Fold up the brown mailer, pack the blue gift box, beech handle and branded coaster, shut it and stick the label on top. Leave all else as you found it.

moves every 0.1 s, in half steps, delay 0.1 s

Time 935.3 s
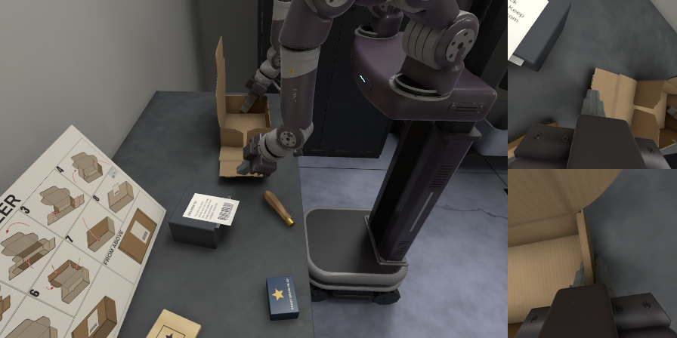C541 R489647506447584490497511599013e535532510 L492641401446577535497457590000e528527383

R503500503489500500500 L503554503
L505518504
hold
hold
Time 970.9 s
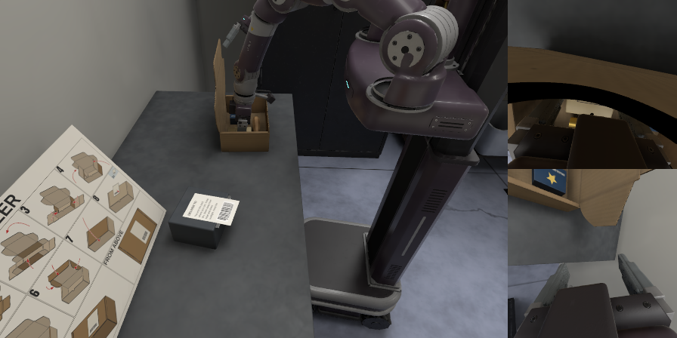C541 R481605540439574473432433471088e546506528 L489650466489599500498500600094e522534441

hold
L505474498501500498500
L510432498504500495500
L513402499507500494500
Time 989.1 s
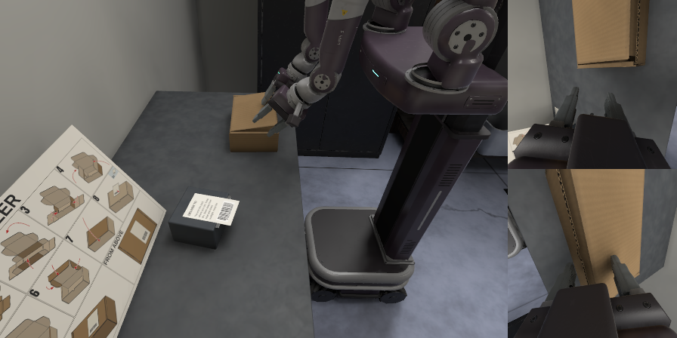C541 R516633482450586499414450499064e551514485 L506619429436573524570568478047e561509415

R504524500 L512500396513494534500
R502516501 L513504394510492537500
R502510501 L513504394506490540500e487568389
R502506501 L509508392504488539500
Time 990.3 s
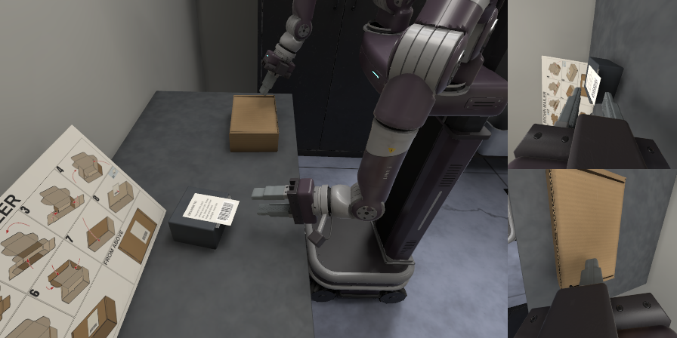C541 R503619489455587481418451469000e550503501 L501627363406525522524597494040e565545361

R425486545491438511500
R441488539490446513500
R458492529492460514500
R476494515495478511500
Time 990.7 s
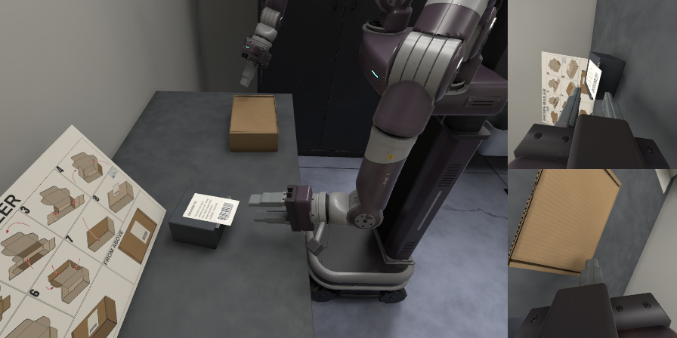C541 R490617497459583462438444445000e541506513 L500627361406525522524597495040e566546361

hold
R503496499499498502500
hold
hold
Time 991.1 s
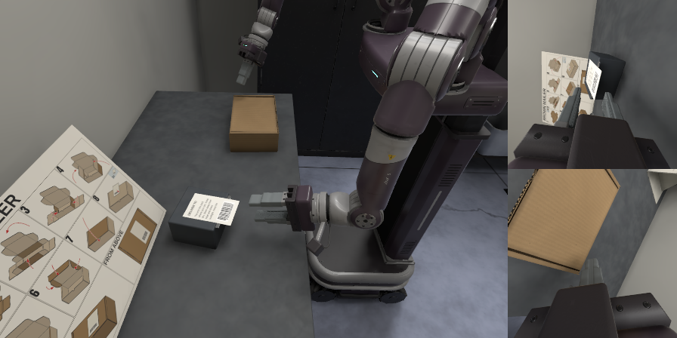C541 R488616498459581458444441442000e540508517 L500627361406525522524597495040e566546361

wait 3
L501498503
R504498502
hold
hold
R502500501
R497500501 L497498501 B498500500
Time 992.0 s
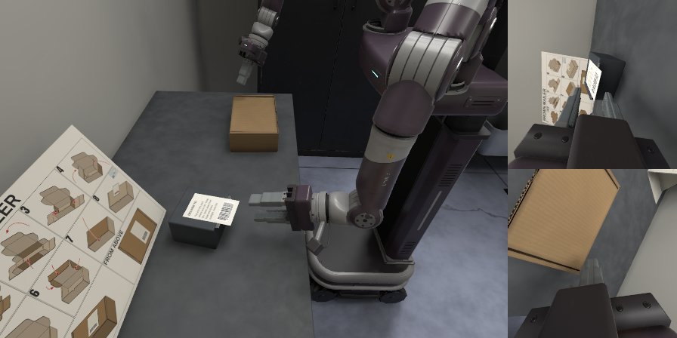C541 R488616498459581458444441442000e540508517 L500627362406525522524597495040e566546361

R492500503 L490498502 B496500500
R488498503 L488498503 B492501500
R483496503 L483496503 B489501500
R479496502 L479496502 B488501500
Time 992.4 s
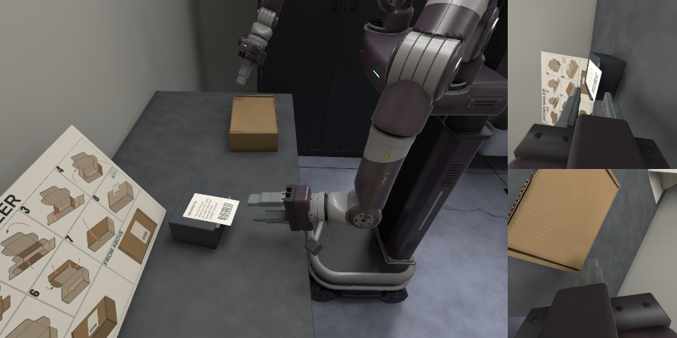C541 R487617498459581458444441442000e541508517 L499627362406525522524597495040e566546361

R479498504 L479498504 B488501500
R479500504 L478500505 B488501500
R481500503 L483498503 B490501500
R488498503 L488496501 B493501500
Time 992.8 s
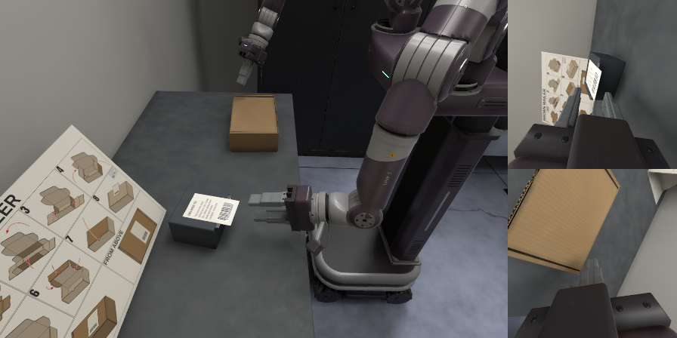C541 R488616498459581458444441442000e545511516 L500627362406524522524597495040e569547363

hold
L499500502
hold
hold
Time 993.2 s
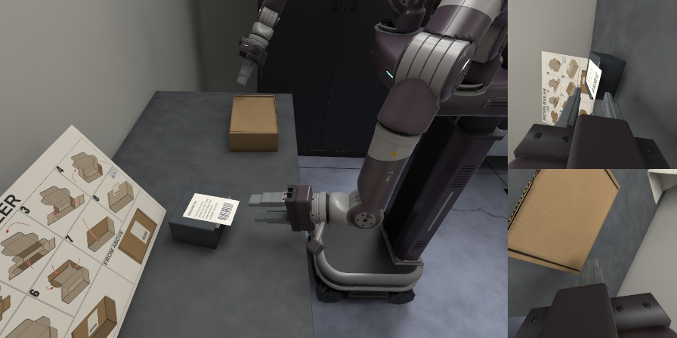C541 R488616498459581458444441442000e546511516 L500627361406525522524597495040e569547363

hold
L486512502503500512496
L465528504505500524500
L453528507504500521500
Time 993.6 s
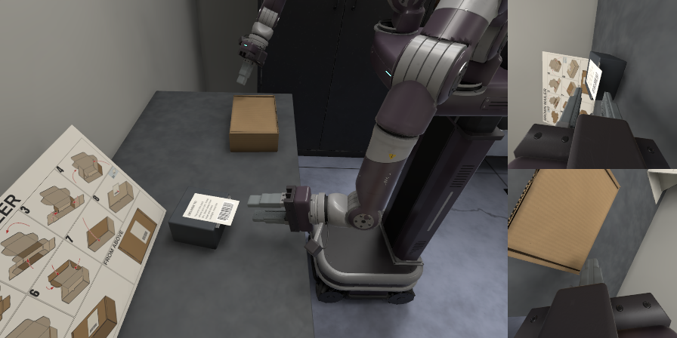C541 R488616498459581458444441442000e546511516 L498628362405521522520598496036e568551363

L451518511502498514500
L459508512501498507500
L472500509
L485498504
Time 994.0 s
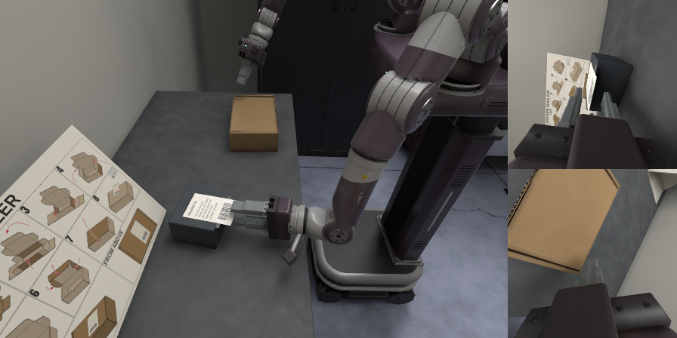C541 R488616498459581458444441442000e546511516 L488633364403509523509600498036e564564366

hold
hold
L502496501499500502500
L502496501499500502464
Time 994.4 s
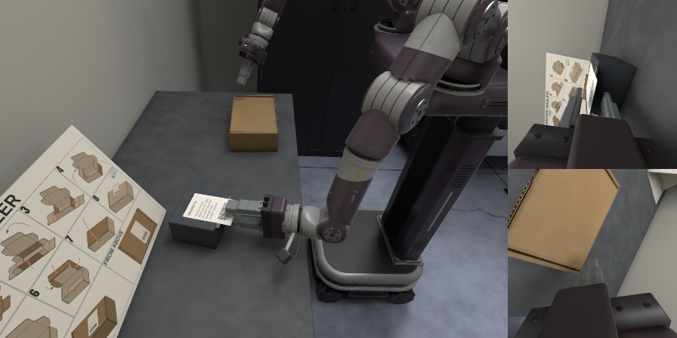C541 R488616498459581458444441442000e546511516 L486633364403509522509600498036e563564367

hold
L502498501
hold
hold
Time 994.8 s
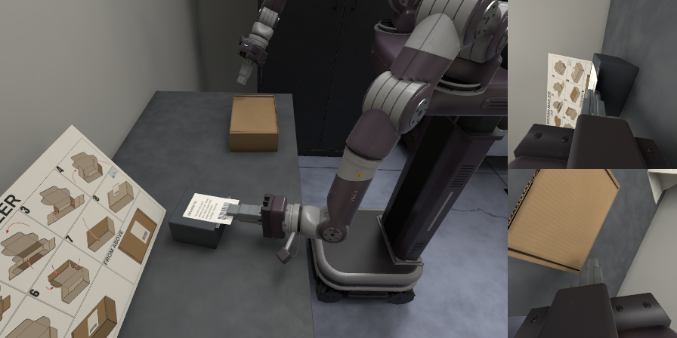C541 R488616498459581458444441442000e546511516 L486632364403508522508600498000e563564367

hold
L526464496500500496500
L548428495
L558424522497498492500
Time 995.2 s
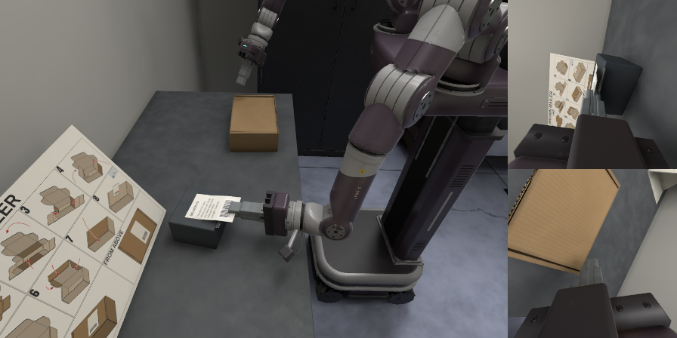C541 R487617498459581458444441442000e546511516 L489628363403509522509600498000e563561366

L546440558496498489500
L528464587497496488500
L513484602497496488500
L510492610498496490500
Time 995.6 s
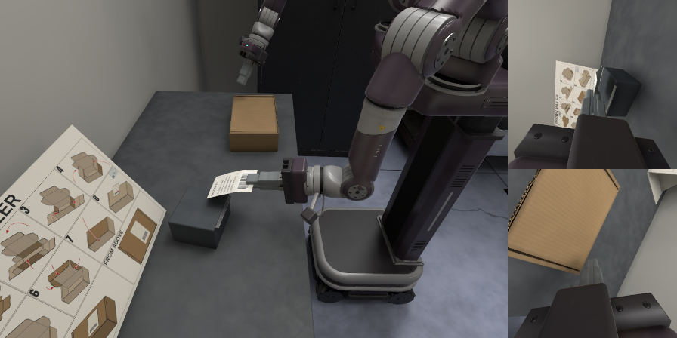C541 R488616498459581458444441442000e546511516 L497617376403518518518598496000e566541372

L511492611499496493500
L514492610497494497500
L516492606498494499500
L514492605499496502500
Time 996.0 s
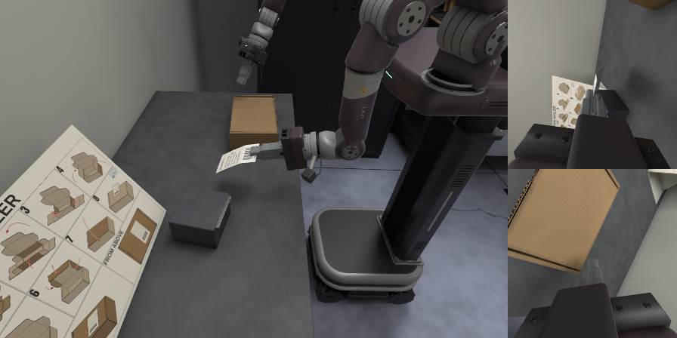C541 R488616498459581458444441442000e546511516 L499616400404523513523597495000e561534391

L511492606501496503500e485500605
L510492608502496505500e491506612
L510492608502496510500e505514614
L511494606503496512500
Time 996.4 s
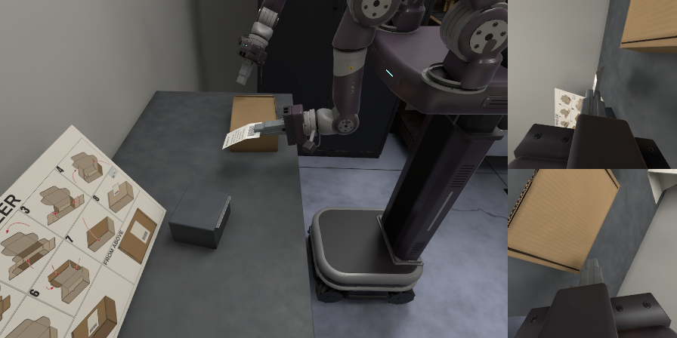C541 R488616498459581458444441442000e546510516 L501615424403521510520598497000e559533415

L513494607503496512500
L513498607503496503500
L511504606502496496500
L512506604500496496500
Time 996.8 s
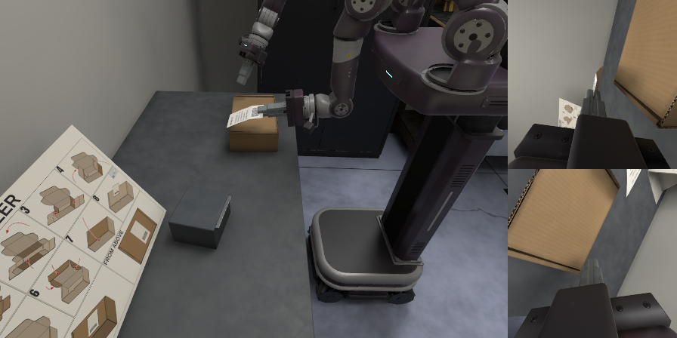C541 R488616499459581458444441442000e546511516 L504614448401515507515599499000e565537438

L512506604501494498500
L512506604500494500500
L511506602499494502500
L509504581498494504500
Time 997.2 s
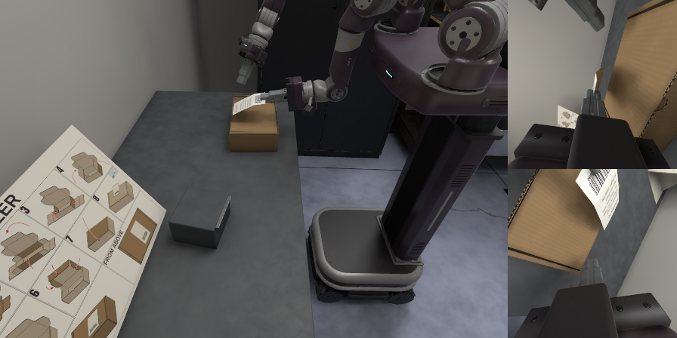C541 R488616499459581458444441442000e546511516 L506616474401515501515599500000e576541458

L508502556498496504500
L505500528
hold
hold
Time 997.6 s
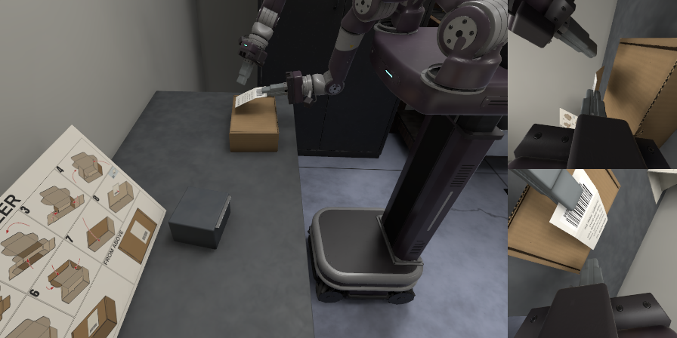C541 R488616499459581457444441442000e546511516 L507617482401514499514599500000e578544462

hold
hold
hold
L502498496
hold
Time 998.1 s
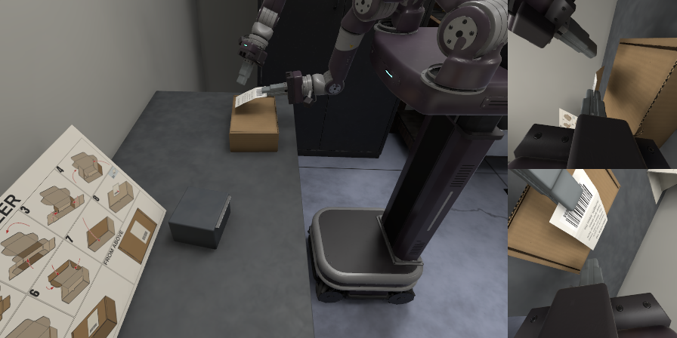C541 R488616499459581457444441442000e546511516 L507617482401514499514599500000e578544462

L502498496
hold
hold
R505498489 L510516498501500494500
R505500478 L519532497500500489500
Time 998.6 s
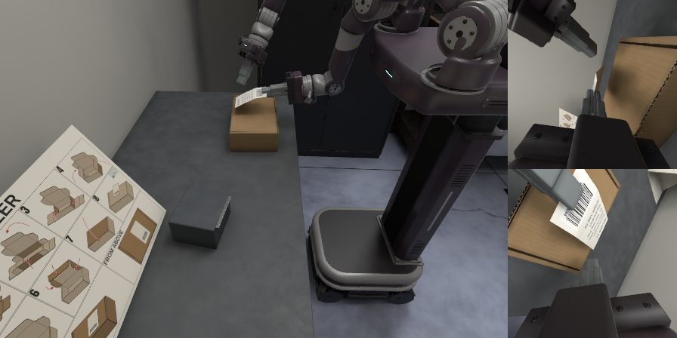C541 R488616499459581457444441442000e546511516 L507617481401514499514599500000e578544462

R506506463 L517536497501500487500
R504514447 L512536497501500487500
R502532437 L508530497500500491500
R503548435 L508524497
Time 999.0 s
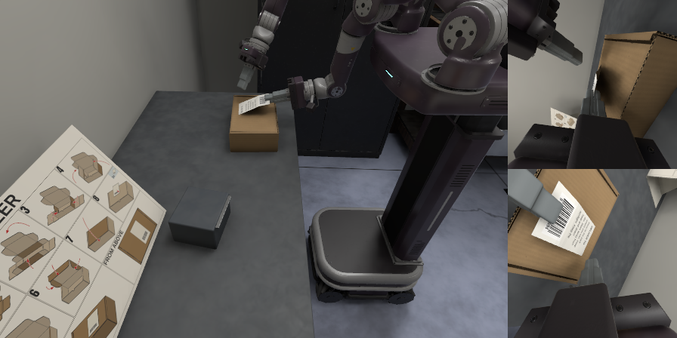C541 R489618491459581457444441442000e545512511 L510625481403522499522597500000e579546463

R503548455502502501500 L505516498
R503542479 L503506499
R503532493 L503502499
R503522497
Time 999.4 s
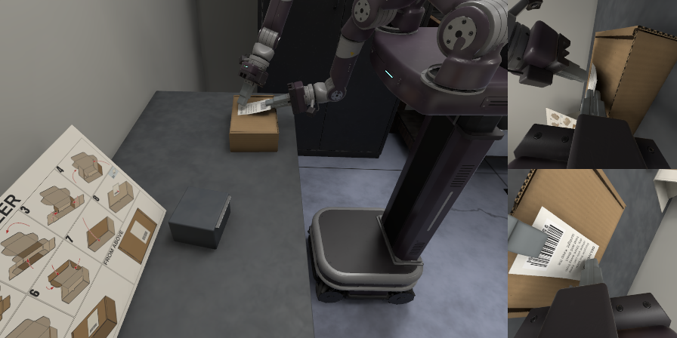C541 R489629481459581458443441442000e542520504 L511629481403524499524597500000e579549463

R503510499
hold
hold
R503504499 L503498499500500500513
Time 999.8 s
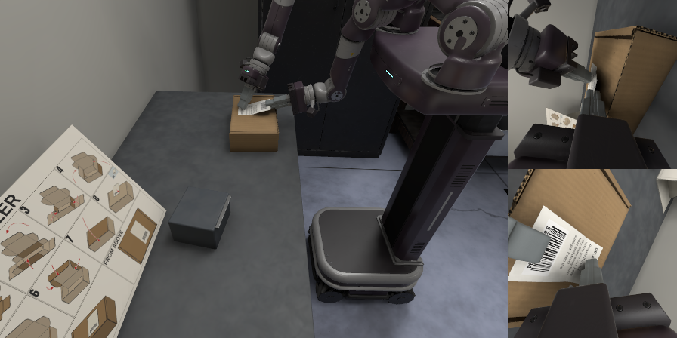C541 R489631481458581458444441442000e542522504 L511629481403524499524597500000e579550463

hold
Le497496507
Re500504500 Le488492521
Le485492524
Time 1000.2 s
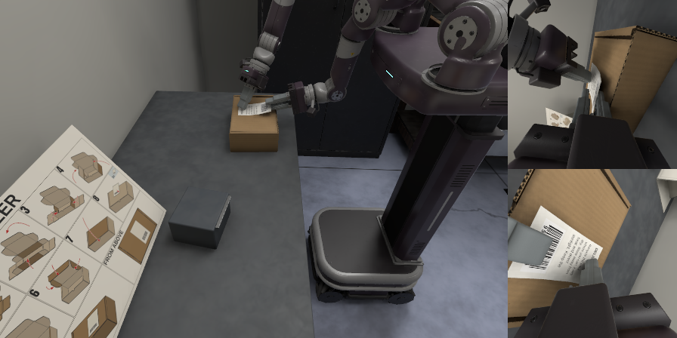C541 R489631481458581458444441442000e541522504 L511629481403524499524597500013e579549464

Re500504500 Le484492526
Le484492526
Re500504500 Le487494523
L514494498
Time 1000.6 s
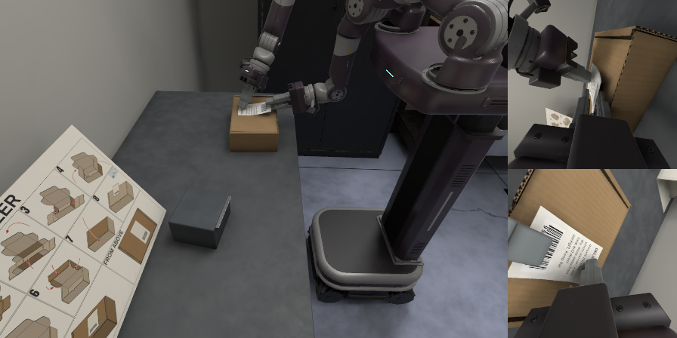C541 R489631481458581458444441442000e542522504 L511629481403524499524597500013e575548469

L536490499
L550486501501500498500
L551488499501500494500
L536486468
